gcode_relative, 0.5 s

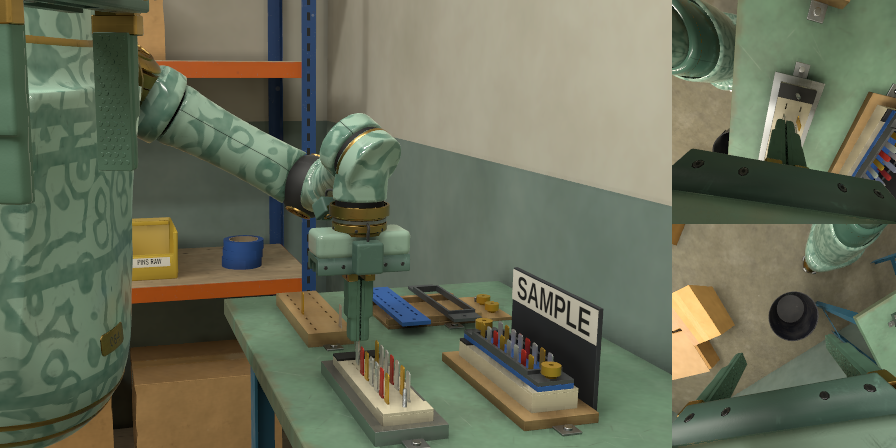R 341 -482 337, 0 0 -100, 0 100 0, 110. L 418 95 75, 0 1 -100, 92 40 0, 0. Base. Camera 528 -878 384, -14 97 -18, 99 14 1

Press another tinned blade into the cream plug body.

T2 G91 G1 X-0.6 Y-0.8 Z-3.4 A0.0 B0.0 C0.0 S0.0
